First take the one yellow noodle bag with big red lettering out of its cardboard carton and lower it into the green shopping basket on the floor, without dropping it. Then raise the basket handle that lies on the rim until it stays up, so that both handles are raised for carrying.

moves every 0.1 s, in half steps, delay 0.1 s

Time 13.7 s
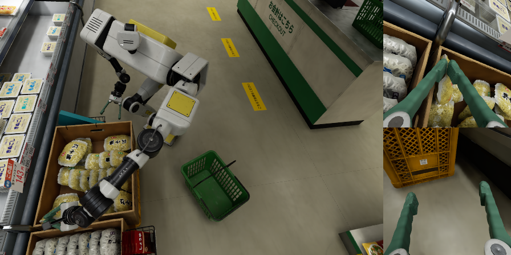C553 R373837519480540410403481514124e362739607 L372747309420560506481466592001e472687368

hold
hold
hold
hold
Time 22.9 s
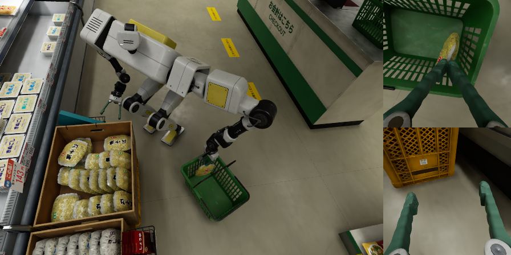C553 R373837519480540410403481514124e362739607 L555822414500600491446508584000e593678402

L509598495476500489500
L509594492476500489500e455630479
L512586486477500490500e454616488
L512578477481500492500
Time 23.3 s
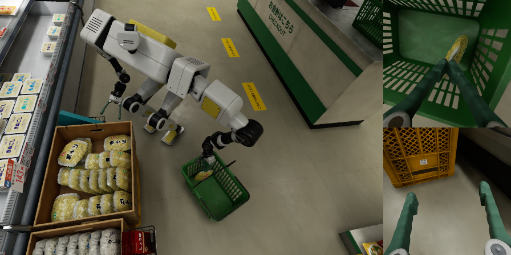C553 R373837519480540410403481514124e362739607 L558843412508596474448526581000e584705397

L519570472484500493500
L521564465487500493500
L524558463489500496500
L526554462492500496500
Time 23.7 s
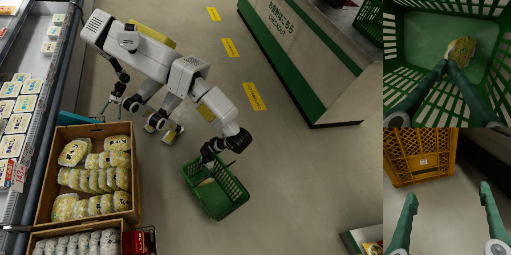C553 R373837519480540410403481514124e362739607 L562858405512592464449537578000e578719398

L524552463492500496500
L521548465492500496500
L516536475495500497500
L507516489
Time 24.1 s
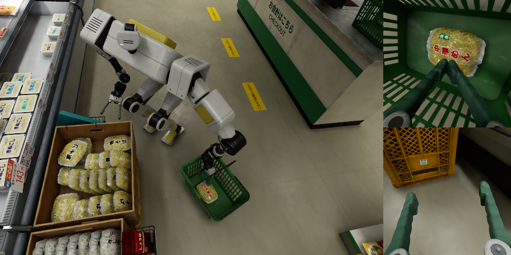C553 R373837519480540410403481514124e362739607 L567868398514590459450542576000e574727400

hold
hold
L500500500
hold
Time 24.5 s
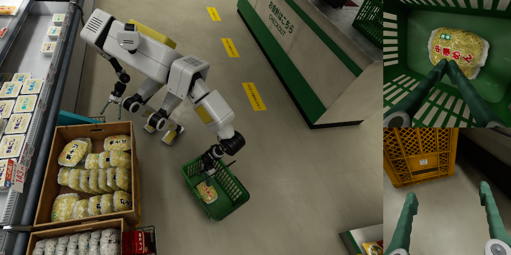C553 R373837519480540410403481514124e362739607 L567868397515590459450543576000e573727400

hold
hold
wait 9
L500500500498496501530
L500500500498480510500
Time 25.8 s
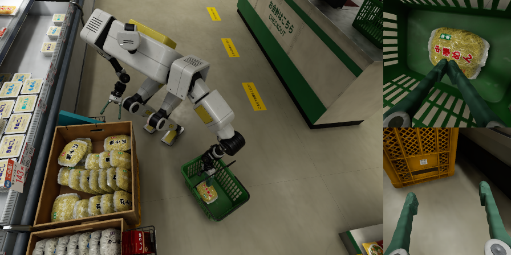C553 R373837519480540410403481514124e362739607 L567868397515590459449543575000e573727400

L500500500495460519540
L500500500491440528540
L500500500488426533540
L500500500486420537540
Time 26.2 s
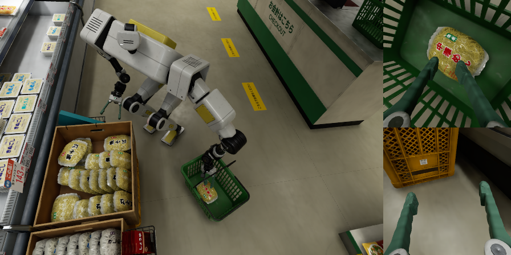C553 R373837519480540410403481514124e362739607 L567868397515590459416533543050e576727403

L501500502486418537540
L500500500486420537540e511500514
L500500500488424536540
L500500500489432532531
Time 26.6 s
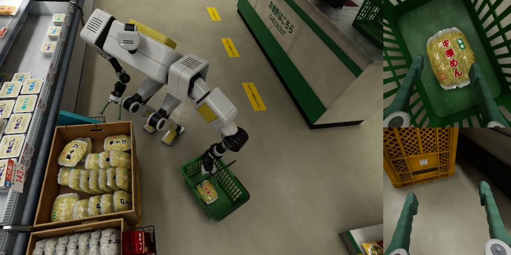C553 R373837519480540410403481514124e362739607 L567868397514590459403505477114e579727407

L500502500493442526500
L492512496500458516500
L487522493509474505500
L482526494514482502500
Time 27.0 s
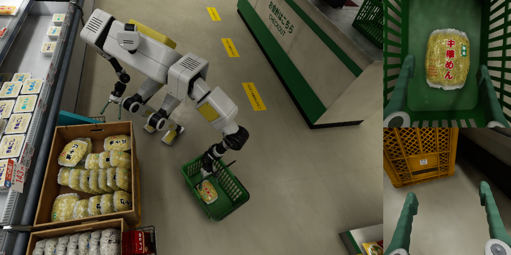C553 R373837519480540410403481514124e362739607 L566871397516592464412497452124e580727408

L485522494514484502500
L492512496510490500500
L497504500
hold
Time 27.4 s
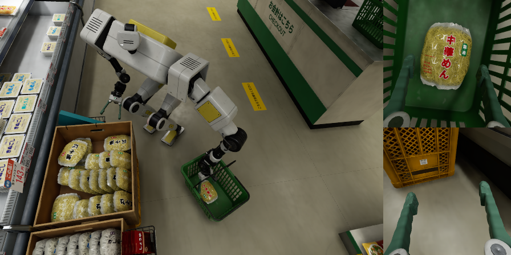C553 R373837519480540410403481514124e362739607 L564874396519594471416500445124e578728406

L500500500
L502502499
L505516493
L510530490
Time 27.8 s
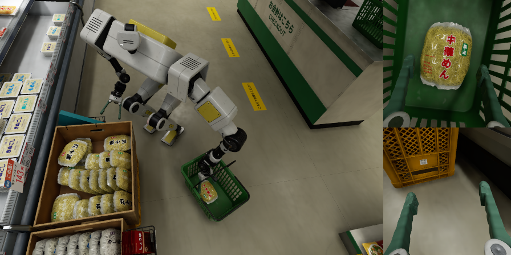C553 R373837519480540410403481514124e362739607 L564875396518594471416500446124e577729407

L513536487
L511534488
L508530491
L505528491
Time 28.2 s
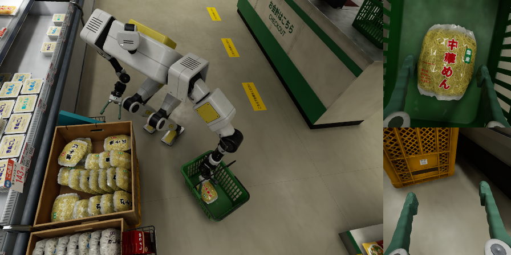C553 R373837519480540410403481514124e362739607 L566883393518594471416500446124e574735409

L505526491
L505522493e483518501
L503512497
L500504497
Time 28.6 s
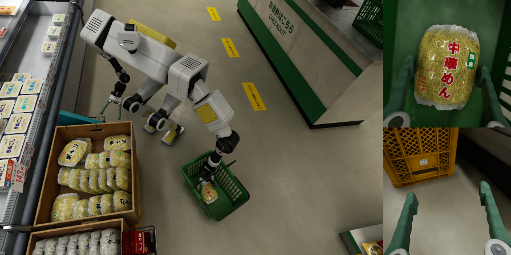C553 R373837519480540410403481514124e362739607 L567887391518594471416500446124e571738409

hold
L500500500500500500490
L500500500500500500490
L501500502500500500490
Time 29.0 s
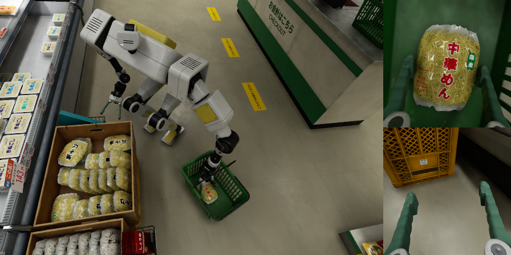C553 R373837519480540410403481514124e362739607 L567887391518594471416500446117e571738409

L501500502500500500490
L500500500500500500490
L500500500500500500492
hold
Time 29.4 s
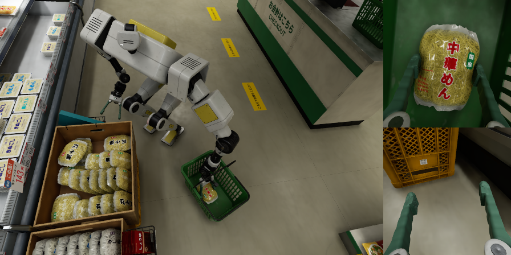C553 R373837519480540410403481514124e362739607 L567887391518594471416500446100e571738409

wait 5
L500500500500500500490
L500500500500500500490
L500500500500500500490
L500500500500500500490
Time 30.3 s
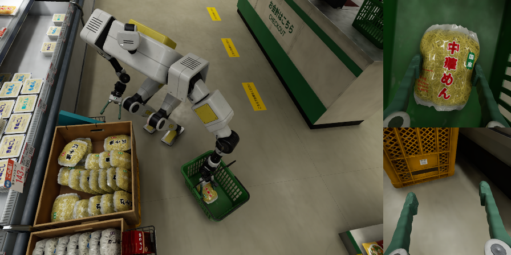C553 R373837519480540410403481514124e362739607 L567887392518594471416500446092e571738409

L500500500500500500490
L500502500502500499490
L500502500502500499490
hold
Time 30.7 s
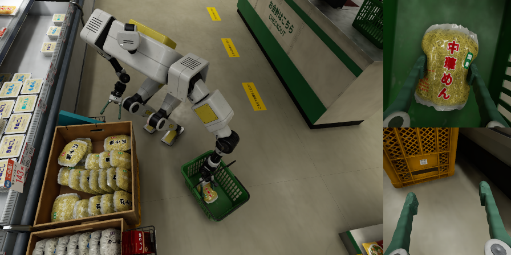C553 R373837519480540410403481514124e362739607 L567887391519594472416500446076e571738409

L500500500
L498490504
L495476507
L495468509
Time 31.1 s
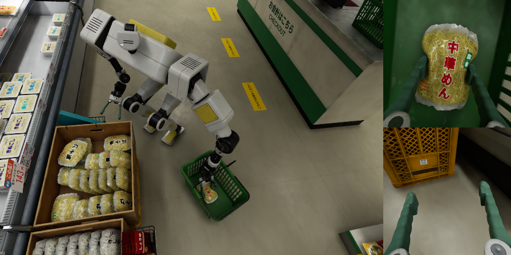C553 R373837519480540410403481514124e362739607 L567886392519594472416501446074e572736409

L495466509
L495466509
L493468508
L495478507
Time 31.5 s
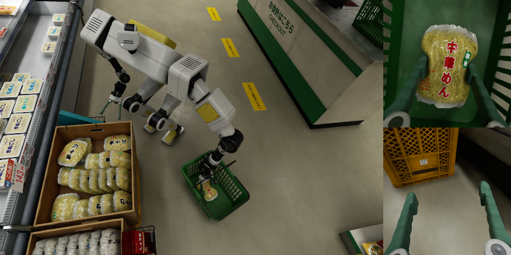C553 R373837519480540410403481514124e362739607 L566879394519594472416501446073e576731407

hold
hold
hold
hold
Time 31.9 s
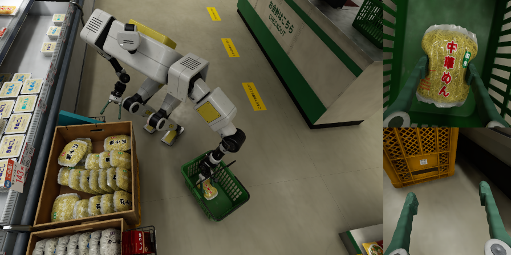C553 R373837519480540410403481514124e362739607 L565877395519594472416500446073e577730407

hold
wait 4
L502514496
L505528491498500501500
L504532489
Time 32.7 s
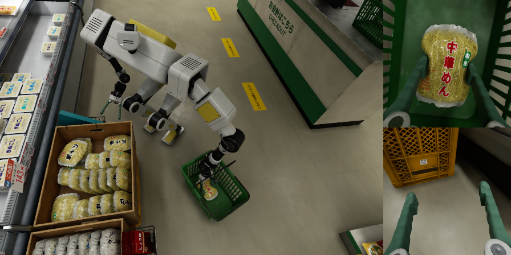C553 R373837519480540410403481514124e362739607 L566881393518594471416500446073e575732408

L507532489
L505532491
L505528491
L503516495
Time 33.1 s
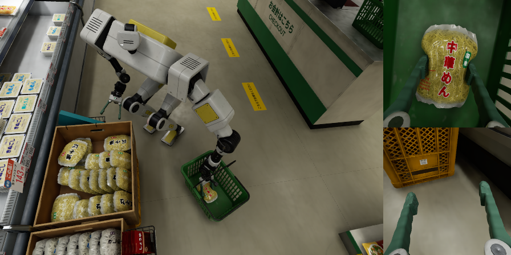C553 R373837519480540410403481514124e362739607 L567887392518594471416500446073e572738410

hold
L502502499
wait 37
L502502499499500498540
L502502499499500498540
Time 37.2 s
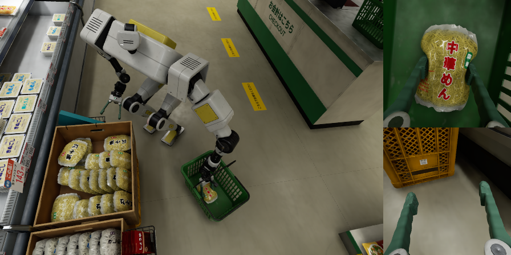C553 R373837519480540410403481514124e362739607 L567888392518594471416500446073e571739410

L502502499500500500540
L500502500500500500540
L500500500500498500529
hold
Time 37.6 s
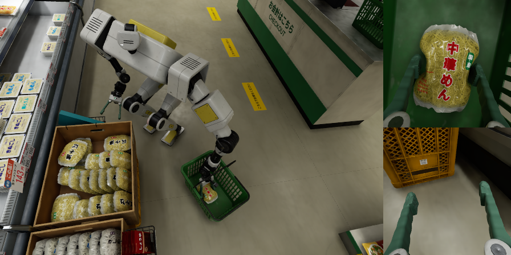C553 R373837519480540410403481514124e362739607 L567888391519594471416500445123e571739410

L500498500500500500500
L497480505
L493458513500500500497
L491442520499500498500
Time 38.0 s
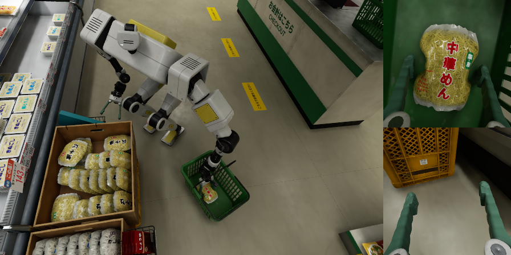C553 R373837519480540410403481514124e362739607 L567885392519594471416500445124e574735409

L487432526499500498484e529446479
L485422533499500498500
L480414539497500500482
L477410544496500498500
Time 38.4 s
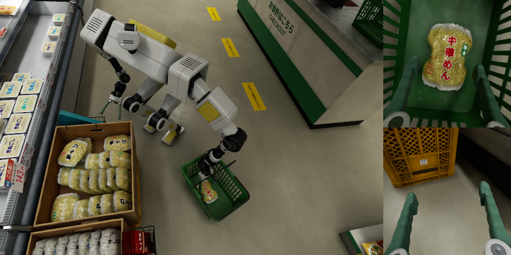C553 R373837519480540410403481514124e362739607 L563869398520593470417500445105e581723405

L478408546497500497481
L482406545
L485406543500502503477
L489404540501502507500
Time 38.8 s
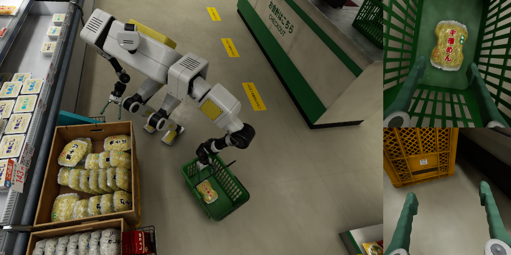C553 R373837519480540410403481514124e362739607 L559848408521593469416500445079e587711404

L493402536504500512473
L501400533508500517500
L505400529511502520476
L510398525512502521500
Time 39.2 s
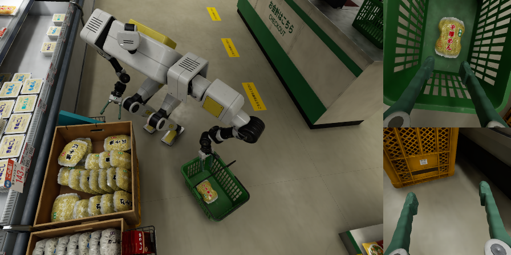C553 R373837519480540410403481514124e362739607 L558827416511596473417495445044e592691402

L512398521512502521487
L517398515513504520500e490352490
L523398507513504520500e479350499
L528400500511502520500
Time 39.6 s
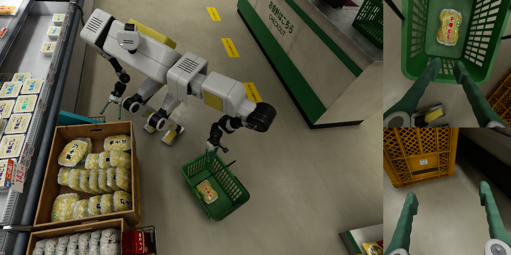C553 R373837519480540410403481514124e363739607 L561804420497598482417487446026e590660400

L533402494511502517500
L546410481510502512500
L557420469508502509500
L569442458
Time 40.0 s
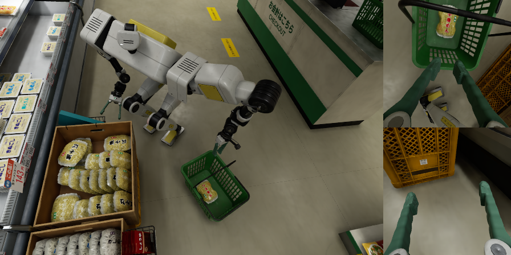C553 R373837519480540410403481514124e362739607 L570783417486598489418482446026e579633400

L577466446502500499500
L584484438499500493500
L587496436498500488500
L587504436496498485500
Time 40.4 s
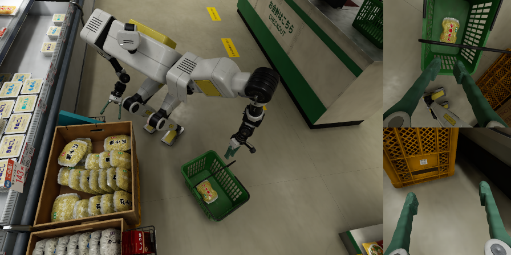C553 R373837519480540410403481514124e363739607 L587776405488599490417485446026e575628400

L584510435496498485500
L579528442495498484500
L571552451493498485500
L555578466493500485500
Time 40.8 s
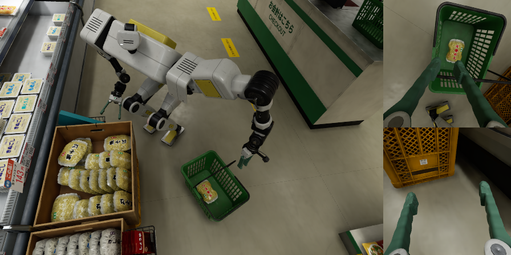C553 R373837519480539410403481514124e363739607 L605781392499599487417492445026e578635398

L536594481493500485500
L523602494494500487500
L517604499493500488500
L510590500494500489500
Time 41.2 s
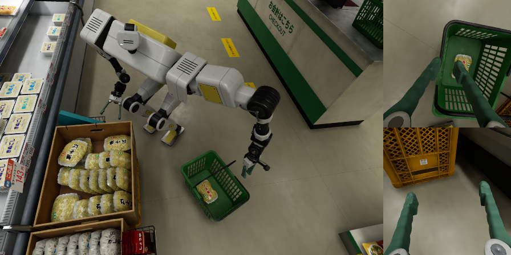C553 R373837519480539410403481514124e363739607 L613801388508598483416497446026e586655397

L507570502497498493500
L504540502498498494500
hold
hold
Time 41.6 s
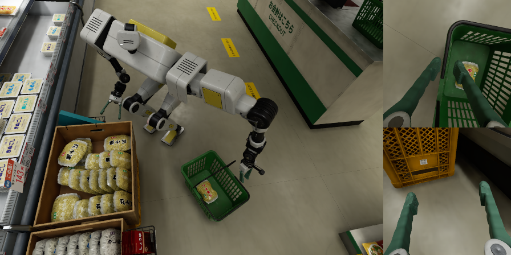C553 R373837519480540410403481514124e363739607 L614814388512597481417500445026e589664397

hold
L503528495
L508556491500502500500
L510570490
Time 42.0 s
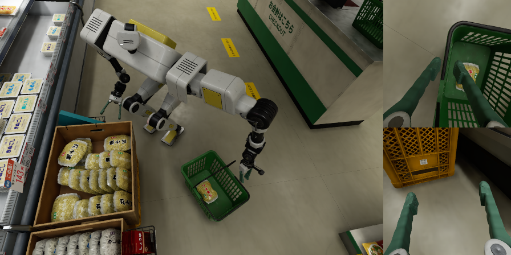C553 R373837519480539410403481514124e362739607 L615818387512597481417500445026e590669398

L511568488
L510554490500500500500
L508538494
L502520496
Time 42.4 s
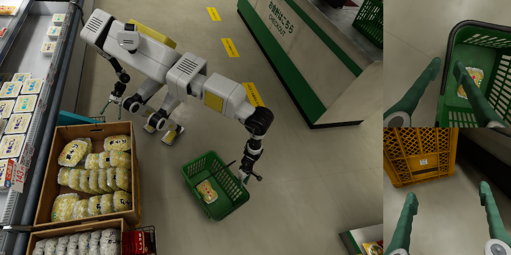C553 R373837519480540410403481514124e363739607 L617831385512597481416500446026e591681400

hold
hold
L500498500500500500474
hold
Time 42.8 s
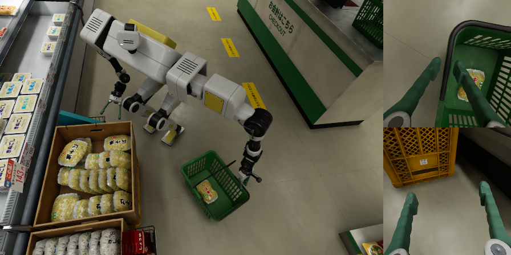C553 R373837519480540410403481514124e363739607 L617833384512597481416500446026e591682400

hold
hold
hold
hold
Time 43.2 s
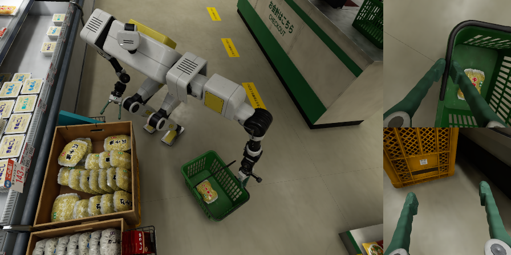C553 R373837519480540410403481514124e363739607 L617833384512597481416500446008e591682400

hold
hold
L501500502500500500514
hold
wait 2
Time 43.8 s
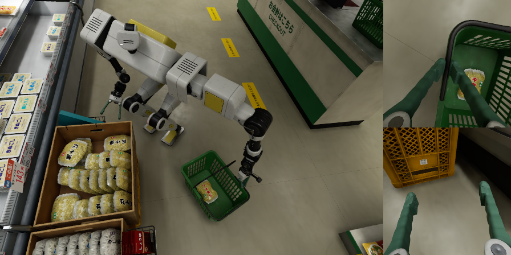C553 R373837519480540410403481514124e363739607 L617833385512597481416500446019e591682400

hold
hold
L499502498
L499506498
L500506500500500500478
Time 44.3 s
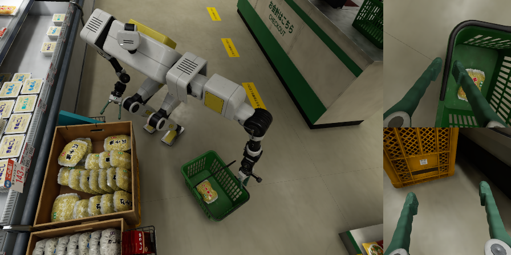C553 R373837519480540410403481514124e363739607 L617833385512597481416500446022e591683400

hold
hold
hold
hold
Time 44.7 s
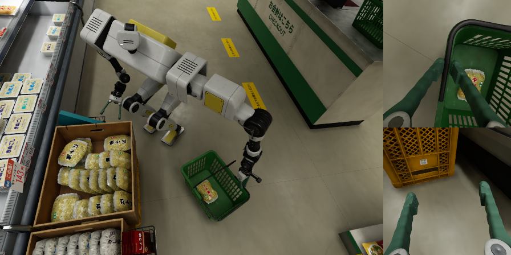C553 R373837519480540410403481514124e363739607 L617834384512597481416500445012e592683400

hold
hold
hold
hold
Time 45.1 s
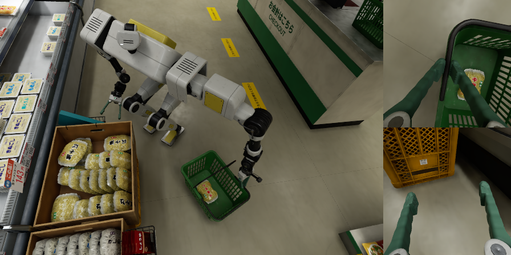C553 R373837519480539410403481514124e363739607 L617833385512597481416499445009e591683400

L497496500
L496484501
L495468504
L493460508
L492456512
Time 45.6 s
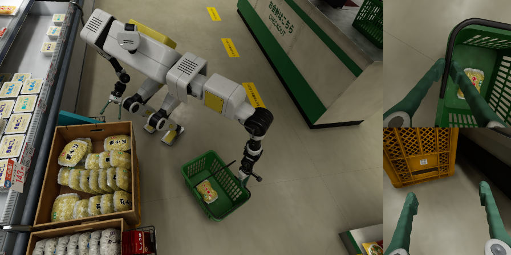C553 R373837519480540410403481514124e363739607 L616829385512597481416500445009e591677399

L488456517
L485458520
L484462525
L483466529501500502500e498464504
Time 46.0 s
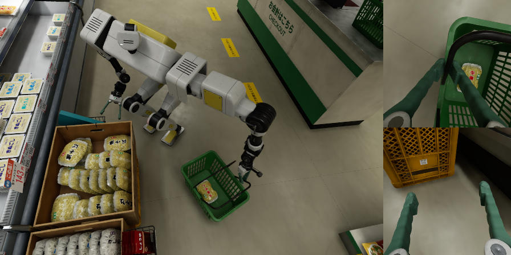C553 R373837519480540410403481514124e362739607 L613820389512597481416500445008e589668398

L481470533504500502500e499468506
L478474533e495478497
L482478532e496482498
L488488520e500490503
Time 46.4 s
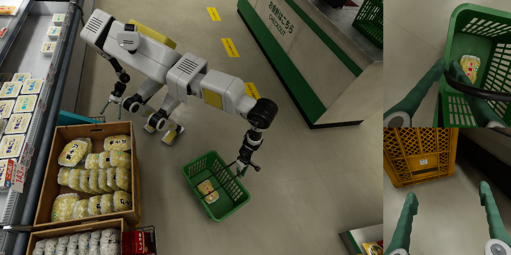C553 R373837519480540410403481514124e363739607 L609814396512598482416500445008e589663398

Le497500497
L498498501
hold
hold
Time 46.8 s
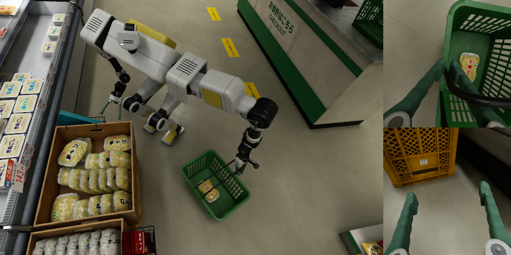C553 R373837519480540410403481514124e363739607 L608813398512598482416500445007e589663398

hold
hold
L505502491
L512504483
L509502485
